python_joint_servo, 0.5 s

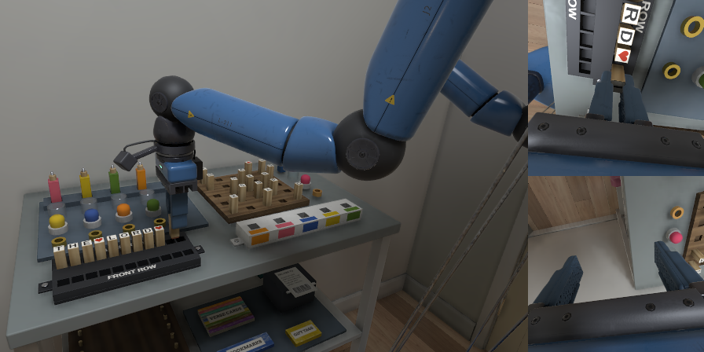R joints -19 5 117 0 -111 19, 455 -85 1028, 17 6 -98, -1 100 6, 94. L joints 37 8 92 0 -101 -128, 403 465 917, 0 0 -100, 100 0 0, 14. Torso joints 808. Base. Camera -182 630 1255, 79 -47 -38, -49 -87 6
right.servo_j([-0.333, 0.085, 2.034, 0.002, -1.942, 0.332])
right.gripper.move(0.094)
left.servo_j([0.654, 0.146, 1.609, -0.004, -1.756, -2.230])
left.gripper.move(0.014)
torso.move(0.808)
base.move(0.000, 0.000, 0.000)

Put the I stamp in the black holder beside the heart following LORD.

left.servo_j([0.669, 0.160, 1.567, -0.004, -1.728, -2.244])
left.gripper.move(0.000)
